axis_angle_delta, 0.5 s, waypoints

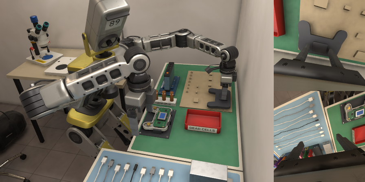R 354 -317 247, 0 0 -100, 0 100 0, 110. L 561 193 52, 0 0 -100, -10 99 0, 63. Base. Camera 607 -848 738, -37 75 -54, 92 39 -9

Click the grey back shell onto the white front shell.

right position: 0.0 0.0 0.0
left position: 0.0 0.0 -1.4; rotation: 0.11 0.96 0.24 0.1
base: 0.0 0.0 0.0
